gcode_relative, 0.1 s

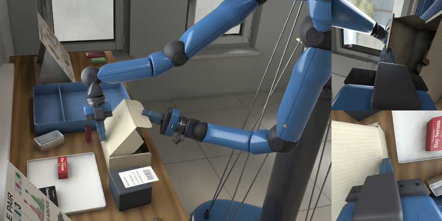R 647 -83 92, -12 37 -92, 99 7 -10, 0. L 490 -99 169, 93 -28 24, 25 2 -97, 2. Base. Camera 736 1107 925, -22 -83 -51, -97 22 7

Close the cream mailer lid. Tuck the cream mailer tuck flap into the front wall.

T2 G91 G1 X0.6 Y-0.3 Z-3.1 A0.3 B-3.1 C-0.3 S21.8
